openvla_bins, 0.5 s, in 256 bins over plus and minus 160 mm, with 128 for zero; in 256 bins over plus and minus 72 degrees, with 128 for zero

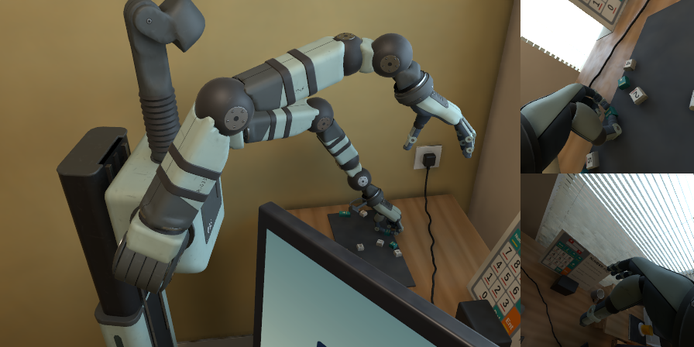R 318 -49 935, 5 83 56, 99 4 -16, 81, tips 13 -10 103, 18 89 104, 3 90 105, -11 90 102. L 389 183 1579, 7 83 56, -93 -15 33, 6, tips 15 -25 90, 16 -51 91, 5 -37 59, -8 -34 53. Base. Camera 1065, -6 -83 -56

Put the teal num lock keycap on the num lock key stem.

128 128 128 128 128 128 255 128 128 128 128 128 128 128 128 128 128 128 128 109 114 103 129 140 137 0 128 126 128 128 130 128 128 128 124 128 128 126 128 128 128
